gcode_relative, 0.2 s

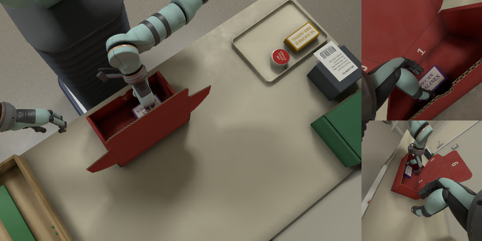R 384 -226 171, 14 0 -99, 46 88 6, 30, tips 12 18 104, 17 61 105, 3 61 105. L 434 14 42, 0 1 -100, -100 1 0, 57, tips 13 -5 104, 18 -74 105, 3 -74 106. Base. Camera 747 -100 966, -23 18 -96, 59 80 1

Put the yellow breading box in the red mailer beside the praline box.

T1 G91 G1 X0.0 Y0.0 Z0.0 A0.0 B0.0 C0.0 S30.3
T2 G91 G1 X-0.6 Y0.4 Z25.8 A0.0 B0.0 C0.0 S57.3
